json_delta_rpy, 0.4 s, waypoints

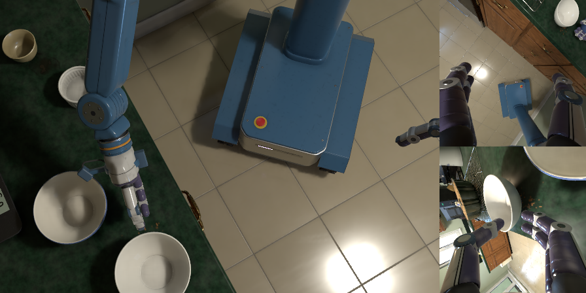R 748 -262 92, 66 41 -63, -54 -33 -78, 27, tips 0 -23 145, 12 22 147, -12 22 147. L 570 212 342, 34 -24 -91, -18 -97 19, 126, tips 0 75 145, 12 -74 147, -12 -74 147. Camera 850 -66 1068, -28 -8 -96, -27 96 0

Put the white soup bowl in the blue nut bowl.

{"right": {"position": {"x": 24.5, "y": 14.9, "z": -29.9}, "rotation": {"roll": 0.0, "pitch": 0.2, "yaw": 0.1}, "thumb": {"thumb_x": 0.0, "thumb_y": -0.3, "thumb_z": 0.1}, "index": {"index_x": 0.0, "index_y": 0.4, "index_z": 0.1}, "middle": {"middle_x": 0.0, "middle_y": 0.4, "middle_z": 0.1}}, "left": {"position": {"x": 0.1, "y": 0.0, "z": -0.6}, "rotation": {"roll": 0.0, "pitch": -0.1, "yaw": 0.0}}}
